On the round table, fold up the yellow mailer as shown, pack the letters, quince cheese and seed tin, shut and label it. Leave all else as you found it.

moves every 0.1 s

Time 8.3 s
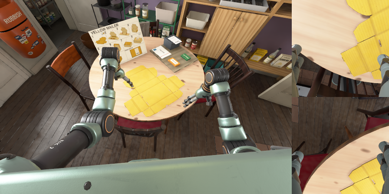C558 R578656338500600500400500491126t500425646i512574647m488574647e589623263 L459648364500600500600500509126t500575645i512426647m488426647e457607286

R499499499 L499499499
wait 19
L500499499500501500500
L499499500500503500500
L499499501501506500500
L498499501501508499500
L498500501501510499500
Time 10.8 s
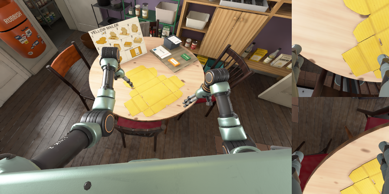C558 R578656338500600500400500491126t500425646i512574647m488574647e589623263 L459648364500600500600500501126t500575645i512426647m488426647e456607286

L498500503500511500500
L498500504500514500500
L498499504501516499500
L497500504501518499500
L497500505502520499500
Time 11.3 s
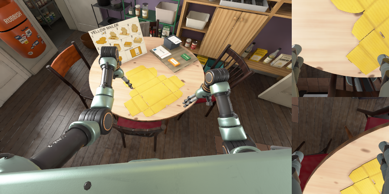C558 R578656338500600500400500491126t500425646i512574647m488574647e589623263 L458649367501600501597499475126t500575645i512426647m488426647e455605288

L497500506502521500500
L497500505502522500500
L497499506501524499500
L496499506502526499500
L495499507502527500500
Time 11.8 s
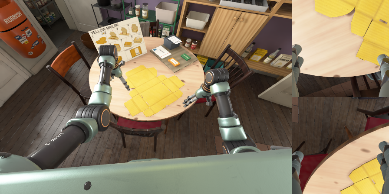C558 R578656338500600500400500491126t500425646i512574647m488574647e589623263 L457649371503600503578500437126t500575645i512426647m488426647e453603290

L495500507502528500500
L496500508503529500500
L496500507503529500500
L495499508503530500500
L495498507503530500500
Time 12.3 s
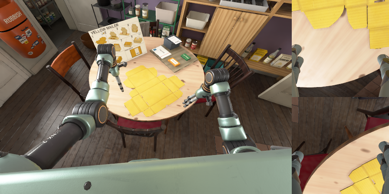C558 R578656338500600500400500491126t500425646i512574647m488574647e589623263 L455649375505600505536503407126t500575645i512426647m488426647e450601293

L494499507503531500500
L494499508504531500500
L494499507504531500500
L495498507504531500500
L494498507504530501500
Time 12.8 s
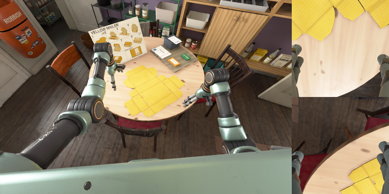C558 R578656338500600500400500491126t500425646i512574647m488574647e589623263 L452649380508599508482509402126t500575645i512426647m488426647e447597295

L494498507504529501500
L495498506505529501500
L495498506505528501500
L494499505505528501500
L494497505504526501500
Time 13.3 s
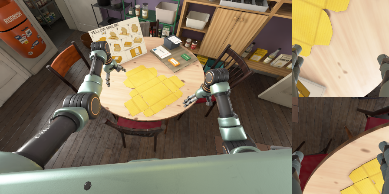C558 R578656338500600500400500491126t500425646i512574647m488574647e589623263 L450649384511599511436515425126t500575645i512426647m488426647e444594297

L494497505504525501500
L495497505504524501500
L495498504504522501500
L495497504505520501500
L495498503504519501500
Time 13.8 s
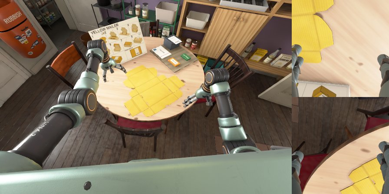C558 R578656338500600500400500491126t500425646i512574647m488574647e589623263 L447648387514598513411518458126t500575645i512426647m488426647e441591299

L496498502504517501500
L497498502504515501500
L497498502503513501500
L497498501502511501500
L497497500502510501500
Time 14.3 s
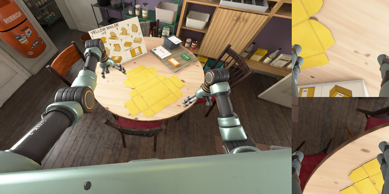C558 R578656338500600500400500491126t500425646i512574647m488574647e589623263 L445648389515598514403518484126t500575645i512426647m488426647e440589300

L498498500502508501500
L498498500502505500500
L499499499501503500500
hold
L500499498500501500500
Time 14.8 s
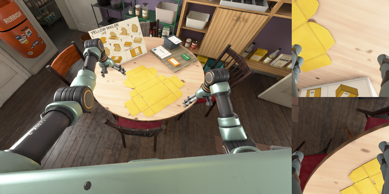C558 R578656338500600500400500491126t500425646i512574647m488574647e589623263 L445648389516598515402517493126t500575645i512426647m488426647e439589301

hold
hold
L499498499
R493497508501500501500t500508500i500492500m500492500 Lt500492500i500509500m500509500
R481495523502500502500t500512500i500488500m500488500 Lt500488500i500512500m500512500
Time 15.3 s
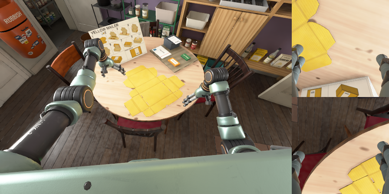C558 R576656341499600501400499491122t500430646i512569647m488569647e588623264 L445647389516598515402517494122t500570646i512432647m488432647e439589301

R469493538502500503500t500511500i500489500m500489500 L499499498t500489500i500511500m500511500
R461492547503500504500t500508499i500490499m500490499 Lt500491500i500511500m500511500
R457491551504499505500t500507500i500489500m500489500 Lt500493500i500511500m500511500
R459491550504499504500t500506500i500489500m500489500 Lt500494500i500511500m500511500
R458490551504500505500t500506500i500488500m500488500 L500498497t500494500i500511500m500511500
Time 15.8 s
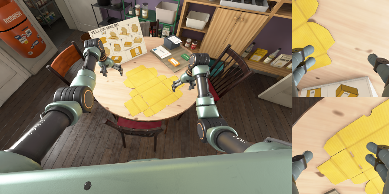C558 R556652365491599505401492490091t500443646i512551647m488551647e567618284 L445647389516598515402517494091t500557646i512449647m488449647e439589300

R458490551504500505500t500507499i500489496m500489496 Lt500494499i500511496m500511496
R459491550504500505500t500508500i500489492m500489492 Lt500493499i500511492m500511492
R461491548504500504500t500508500i500487485m500487485 Lt500492500i500513486m500513486
R465492543504500504500t500509497i500488488m500488488 L499498498t500491497i500512488m500512488
R469492539503500504500t500509493i500489492m500489492 Lt500490494i500511492m500511492
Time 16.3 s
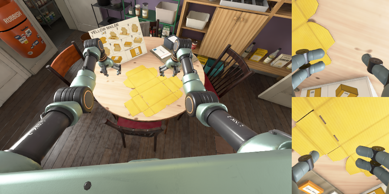C558 R535648390483598510402485489058t500456644i512531632m488531632e554600303 L445647389516598515402517494058t500545644i512469633m488469633e439589300

R479495527502500503500t500509489i500490497m500490497 Lt500491490i500510497m500510497
R489496513t500512487i500489499m500489499 Lt500488487i500509499m500509499
Rt500510491i500489500m500489500 Lt500490490i500511499m500511499
Rt500508495i500495500m500495500 Lt500492494i500506499m500506499
Rt500506499i500496500m500496500 Lt500494498i500505500m500505500
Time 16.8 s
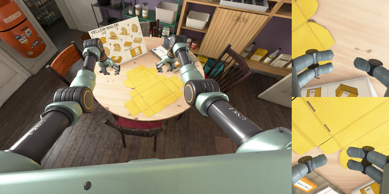C558 R530647396482598511402483489030t500471630i512518631m488518631e551589310 L445647389516598515402517494030t500529629i512482630m488482630e439589300

Rt500505500 Lt500495500i500503500m500503500
Rt500507500 L500499498t500494500
R501499497t500507500 L500498497t500493500
R501498496t500506500 L500498496t500494500
Rt500505500 L500498496t500495500
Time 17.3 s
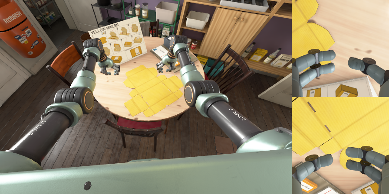C558 R531647396481598511402483489019t500480630i512516631m488516631e551590309 L445647388516598514402517494018t500520630i512484630m488484630e439590300

Rt500501498i500498499m500498499 Lt500499500i500501500m500501500
Rt500501500i500499500m500499500 Lt500499500i500500501m500500501
Rt500501499i500499499m500499499 Lt500499499i500501499m500501499
Rt500502500i500501500m500501500 Lt500498500i500499500m500499500 B500497502
B499490507
R501499498 Li500499500m500499500 B498480514
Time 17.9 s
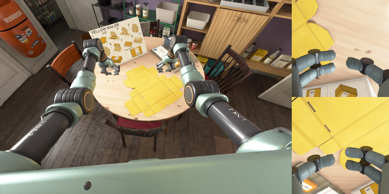C558 R531647396482598511402483489015t500483629i512515630m488515630e552590309 L445647388517598514402518494016t500517629i512484630m488484630e440590299

B497471521
B496461527
B495453532
B495445538
B495441542
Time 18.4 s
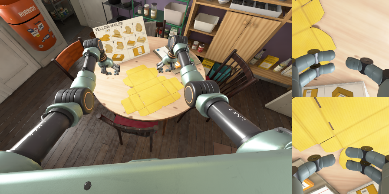C558 R531647396482598511402483489015t500483629i512516630m488516630e552590309 L445647388516598515402517494016t500517630i512484630m488484630e440590300

B495436545
B495431549
B495430550
B495428551
B494427551
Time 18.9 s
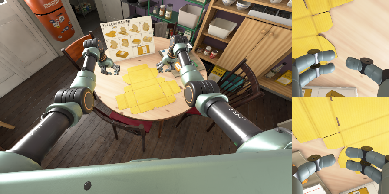C558 R531647396482598511402483489015t500483629i512516630m488516630e551590309 L444647388516598515402517494016t500517630i512484630m488484630e439590300

B494428550
B495434547
B495437544
B495441542
B495448537
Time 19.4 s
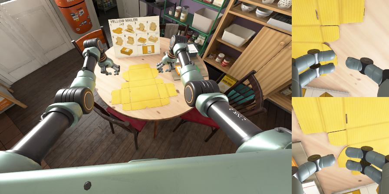C558 R531647396481598511402483489015t500483629i512516630m488516630e551590309 L444647388516598514402517494016t500517630i512484630m488484630e439590300

B496456532
B497464525
B497472520
B498482513
B499492506
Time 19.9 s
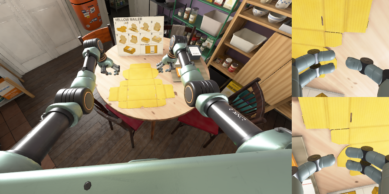C558 R530647396481598511402482489015t500483629i512516630m488516630e550590309 L444647388516598515402517494016t500517630i512484630m488484630e438590299

hold
hold
hold
hold
hold
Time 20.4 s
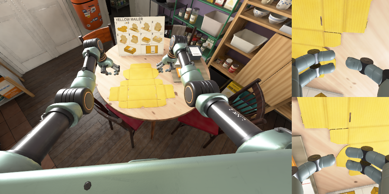C558 R531647396482598511402483489015t500483629i512516630m488516630e551590309 L445647388516598515402517494016t500517630i512484630m488484630e440590299

R501500498 L501500498
R500505498e500503502 L500505498e500503502
R499513498e500511502 L499513498e500512502
R499521498e500517502 L499521498e499517502
R500526499e500517502 L500527499e499517502
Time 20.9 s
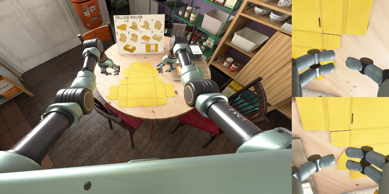C558 R531648396481598511402483489015t500483629i512516630m488516630e551590309 L444648388516598514402517494016t500517630i512484630m488484630e439590300

R501523499e500517502 L500523499e500517502
R501521498e500518502 L500521498e500518502
R500519498e500518502 L500519498e500518502
R500520498e500518502 L500520498e500518502
R500517498e500519502 L500517498e500519502
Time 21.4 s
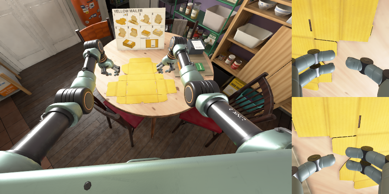C558 R531649396481598512402483489015t500483629i512516630m488516630e551590309 L444649388516598515402517494016t500517630i512484630m488484630e439590300

R500510498e500515502 L500510498e500515502
hold
hold
hold
hold
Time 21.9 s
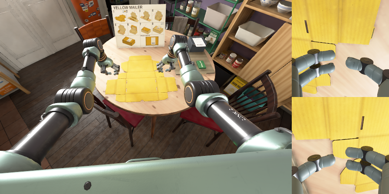C558 R531647396481598512402483489015t500483629i512516630m488516630e551590309 L444647388516598515402517494016t500517630i512484630m488484630e439590300

hold
R501513504504501500500 L508511506505501500500
R502525509509501500500 L515522512510501501500
R503527508508501501500 L517526512510501501500
R503521505506501501500 L514522509509501501500
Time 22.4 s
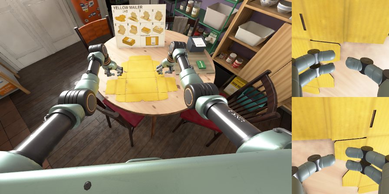C558 R531655399481596519402483489015t500483629i512516630m488516630e552592308 L449654393516596524401517497016t500517630i512484630m488484630e442592299

R501516502 L507518505
R500513498 L502515500502500500500
R499505498 L499506499
L499504497
R500504498t500500501i500500502 Li500500502
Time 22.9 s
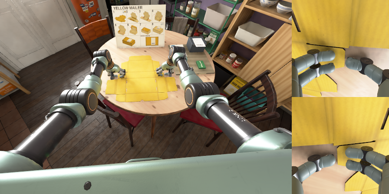C558 R531660401481595523402483489015t500484629i512515629m488516630e552592309 L451660395515595529401517498015t500517629i512484629m488484630e443591300

hold
Rt500499501i500500503
Rt500499501 L500504498500500500500
R495503498 L505503498501500501500i500500503
R490503498t500499501i500501503 L510502498503500501500
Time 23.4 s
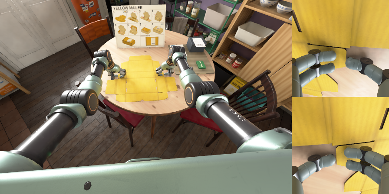C558 R530659401481596522402483489014t500484629i512513629m488516630e551591310 L452659396515594530401516498014t500517629i512487629m488484630e443591300

R491502498500500500500 L509502498i500499504
Ri500504504 Li500496504
R496500497t500501501i500505504 L505500498498500499500i500495504
R496498497 L505498498496500499500t500497499
R497496498t500503500i500505503 L504496498t500496499i500494504
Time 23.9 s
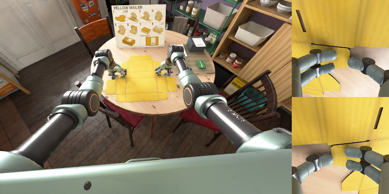C558 R529659400481596522402483489018t500480631i512515632m488516630e550592309 L453659395514595528401516498018t500520631i512486631m488484630e444592299

R497494498 L504493498t500495498
R496490498498500501500t500505498i500503501 L505490497500501499500t500494497i500496502
R494487497497500501500i500500498 L506487497500501498500t500493497i500497501
R492484497t500507496i500498497 L509485498498500498500i500501498
R488483496499499501500 L512483498497500498500i500502497
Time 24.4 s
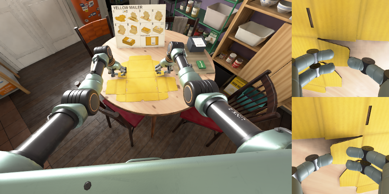C558 R528653400481596520402483490020t500479632i512517631m488516630e550590310 L454653395516595527401517498019t500520631i512482632m488484630e444591299

R484483496499499502500t500508495 L516482499497501497500t500492496
R481484496499499503500t500509495i500499500 L519484498t500491496i500501499
R476487495499499504500t500509496 L523487498499501496500i500501500
R475492495 L525492497500501496500
R474496495499500503500 L526495497499501496500
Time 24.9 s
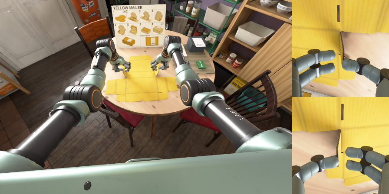C558 R519646400477595519403479488009t500490624i512516631m488516630e547588310 L463646396521594526402522499009t500510625i512484631m488484630e447588301

R474498495499499504500t500500502 L526499498500501496500t500500502
R474503495499499506500t500497504 L526503498502501494500t500503504
R477508495499499507500t500495505 L524508497504502492500t500505505
R479513495501498509500t500494506 L521513497504503490500t500506505
R481514496503497510500t500495504 L519515499505503489500t500505503
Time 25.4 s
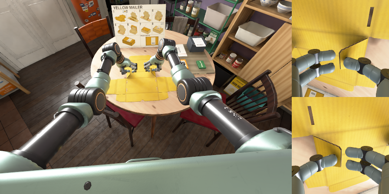C558 R507649398465592519407468486013t500486630i512516631m488516630e543587310 L475649396534590529406534504013t500514629i512484631m488484630e450590299

R486516496504498509500t500496502 L513515499506503490500t500504502
R491515496505498508500t500496501 L509515497506503490500t500504502
R494516497505498508500 L506516497506503492500t500503501
R497513498504499506500 L503514498505502495500
R499508498503499503500 L502509498t500501500
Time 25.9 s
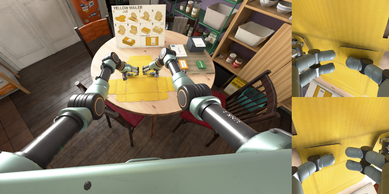C558 R503656399454585525412458480016t500483630i512516631m488516630e545593308 L479656397546581536411545512015t500517630i512485631m488484630e449595298

R501505497 L500505498
R512496499496500501500t500499501 L489496498495500501500
R525483500493501500500 L475483497491499502500t500502501
R534468499492501496500 L467468496489498504500
R534460494491501493500t500500499 L466460490488498506500t500500499
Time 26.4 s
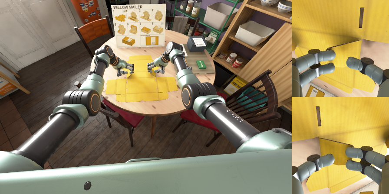C558 R513648398457588518410459484017t500482631i512516631m488516630e549592307 L469648395541587527409542505017t500518630i512485631m488484630e445592298

R532466483491502490500t500501499 L470466479488498508500t500499499
R529479472492502489500 L474480468489498509500
R524497461493501490500 L481497458491499509500t500499500
R519510455494501492500 L487509453492500508500
R516517452495500493500 L491517450493500507500
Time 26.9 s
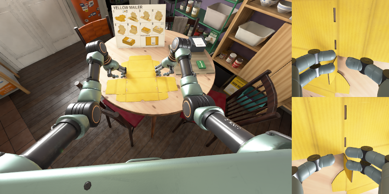C558 R526644381472596508404473491016t500483630i512516631m488516630e551603301 L458644376528595512404528497016t500517630i512485631m488484630e444602292

R515517452495500493500 L491517451494499507500
R515518451495500492500 L491518450494499507500
R515517452495501493500 L491517451494500507500
R513515457496500494500 L492515457494500507500
R512513463496500494500 L493513463494500506500
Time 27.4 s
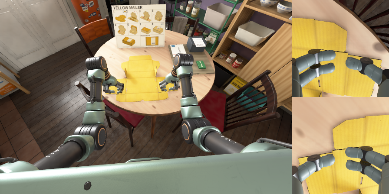C558 R535653358484599501402484493016t500483630i512516631m488516630e552618284 L453653353516599503402516494015t500517630i512485631m488484630e448617276

R507507478 L496507478
R502502492 L498503491
L499500499
R500500500
hold
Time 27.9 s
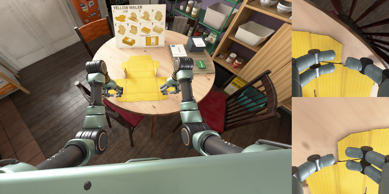C558 R536654354486599499401486493016t500483630i512516631m488516630e551621279 L452654349514599501401514493015t500517630i512485631m488484630e449619272

hold
hold
R499499500
hold
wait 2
R499506500 L503506499
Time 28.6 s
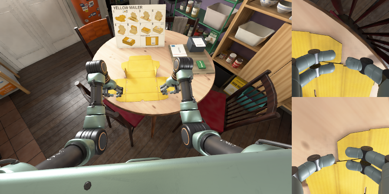C558 R536654355486599499401486493016t500483630i512516631m488516630e551621280 L452654349514599501401514494015t500517630i512485631m488484630e449619272

R497513500 L506514500
R497515500 L505516500500499500500
R498510499 L503510499
R495506499 L506505499
R490502498 L510501499
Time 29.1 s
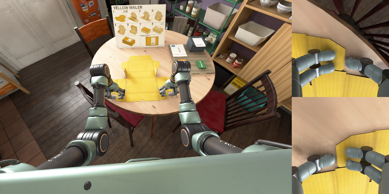C558 R534660355486599499401486493016t500483629i512516631m488516630e550621279 L455660349514599501401514493015t500517629i512485631m488484630e451620271

R491501498 L509501500
R494500498t500501500 L505500500
R496499499t500504499 L503499500
R497497499500500502500t500505499 L503496500500501498500t500496499
R497494499t500506499 L503494500t500495499
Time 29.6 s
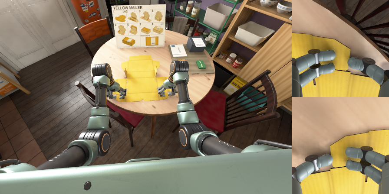C558 R533659355486599499401486493019t500479631i512516631m488516630e549621279 L457659349514599501401514493019t500520631i512485631m488484630e452619271

R497492498500500502500t500507498 L503492499501500498500t500494498
R496489498500499503500t500507497 L504489499501500497500t500493497
R494487498501499504500t500508496 L505487498501500496500t500492496
R491485499501500504500t500509496 L507485500501500495500t500491496
R489484498501500504500t500509495 L510485500501500495500t500490495
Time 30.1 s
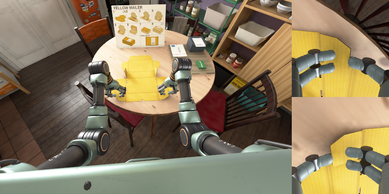C558 R532654355482598500402483493019t500480632i512516631m488516630e549621279 L457654349519598502402519493019t500521631i512485631m488484630e451619272

R485483498501500505500t500510495 L514484500501501494500
R481485498501499506500t500510495 L518484500501501492500t500490495
R478488498502499506500t500509497 L522487500500501491500t500491497
R477491498502500505500 L523491501499500491500
R476494497499500505500t500500502 L523493501498500491500t500499502
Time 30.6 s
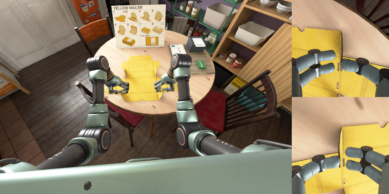C558 R524646355475597503404475492008t500491624i512516631m488516630e545620280 L466646350530595503405531494008t500509624i512485631m488484630e452618274

R475496497496500506500t500497504 L524495501497500491500t500503504
R475501498495500506500t500495504 L524501501496500491500t500505504
R477507498496500507500t500494505 L523506501496500492500t500506505
R479512498497500509500t500493505 L521512500498499491500t500506505
R482514498499500511500t500495503 L517514500499499491500t500505503
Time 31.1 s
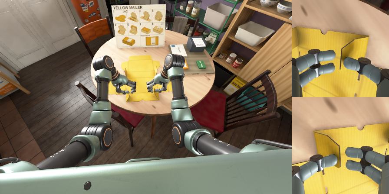C558 R511648353463593496407463494013t500486629i512516631m488516630e542618280 L478648351545589498411544491013t500514630i512485631m488484630e455616275

R487515498500500511500t500496502 L513516499500499492500
R490516498500500510500 L510516500501500494500t500503501
R494516498500500507500 L506516500502500496500t500502500
R497515499500500505500t500499500 L504515499503500496500
R498509499 L501509499
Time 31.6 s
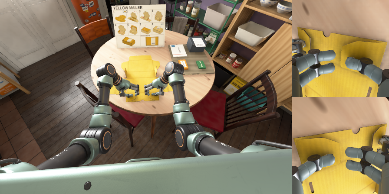C558 R506655354450587496414450494016t500483630i512516631m488516630e545621279 L482655352553585500416553492015t500516629i512485631m488484630e453618273

R500507499500500501500 L500507499501500499500
R509498500501500500500t500498501 L490498499502500501500
R521487501502500500500 L478486498505500503500t500504502
R529474502503500499500 L470472498506500505500
R532466503504500497500 L470464500505500506500
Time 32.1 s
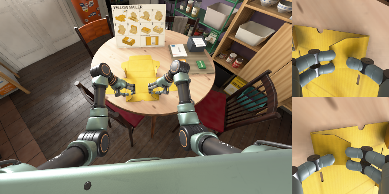C558 R514651354451587499413451492017t500482630i512516631m488516630e550621278 L475650351550587506413550495017t500518630i512485631m488484630e451620270

R533467508504500494500t500501499 L481463510503500506500t500499500
R535474515503500491500 L494467520500500504500t500498499
R536490522500501489500 L513478529498500500500
R535507525499501489500 L527491532497500496500
R534516525498500489500 L535499529497500493500
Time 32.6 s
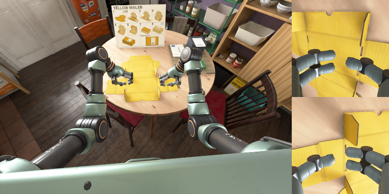C558 R532643363465594502407465492016t500483629i512516631m488516630e558616287 L475637362547588505412547495016t500517629i512485631m488484630e450611283

R534517525499500489500 L537504524498500491500
R532516524499500489500 L536510517500500489500
R532516525499501489500 L537515512501500488500
R529515523499501490500 L534517509501500488500
R525513519499500491500 L529515508501499489500
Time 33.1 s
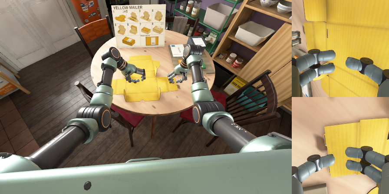C558 R549652376483599499402483493016t500483629i512516631m488516630e562607298 L494643371562578504422562494015t500517629i512485631m488484630e454603290

R515507510 L517508504
R505501503501500498500 L507502500
hold
hold
hold
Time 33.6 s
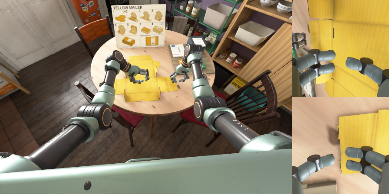C558 R553654379488599499401488493016t500483629i512516631m488516630e563604300 L499645373566575505426567494015t500517629i512485631m488484630e455602290

L499500499
R499500499 L498500500
R498500499 L498500500
hold
hold
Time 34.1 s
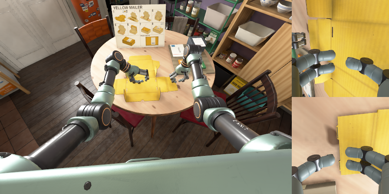C558 R553654379488599499401488493016t500483629i512516631m488516630e562604300 L498646373566575505426567494015t500517629i512485631m488484630e454602291

hold
R498504498 L500510498500501499500
R497509498 L501521498
R497510498 L500523498
R499506499 L500517499
